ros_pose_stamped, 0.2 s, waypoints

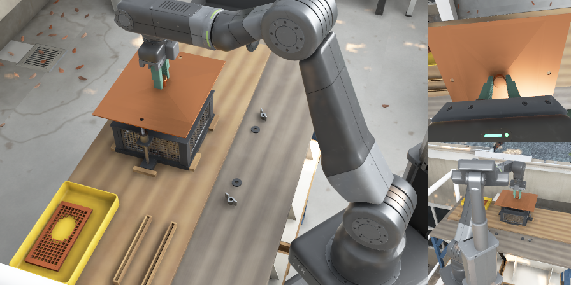R 247 -543 1049, 0 0 -100, -79 -61 0, 27. Camera 689 357 1894, -37 -57 -73, -83 55 -1
pose: {position: {x: 0.2467, y: -0.5433, z: 1.0486}, orientation: {x: 0.897, y: -0.443, z: -0.001, w: 0.000}}
gripper: {position: 0.0271}

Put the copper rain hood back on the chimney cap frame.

pose: {position: {x: 0.2482, y: -0.5428, z: 1.0398}, orientation: {x: 0.897, y: -0.443, z: 0.000, w: -0.001}}
gripper: {position: 0.0004}
